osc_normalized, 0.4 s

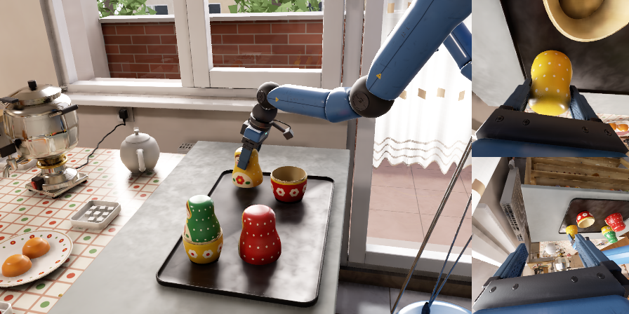R 408 -223 329, 47 39 -79, -64 77 0, 94. L 646 168 101, 34 8 -94, -25 97 0, 71. Base. Camera -123 1113 676, 59 -69 -42, -77 -63 -5

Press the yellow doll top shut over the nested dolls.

[0.000, 0.000, 0.000, 0.000, 0.000, 0.000, -1.00, -0.142, 0.370, 0.342, 0.000, 0.000, 0.000, -0.30, 0.000, 0.000, 0.000]
